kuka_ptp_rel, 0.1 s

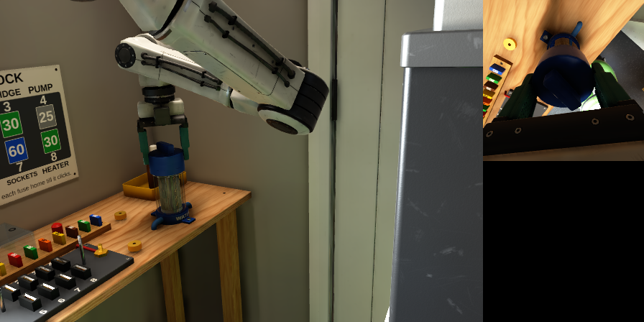R joints -57 -55 83 132 59 -108 -125, 526 -335 151, 0 0 -100, -75 -67 0, 76. Torso joints 507. Base. Camera -60 367 405, 47 -83 -29, -88 -48 -5

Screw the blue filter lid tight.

PTP_REL {A1 -0.04, A2 0.17, A3 0.30, A4 0.04, A5 0.06, A6 -0.28, A7 11.49}
GRIP(66.5)
SET_torso({t1 -1.2})
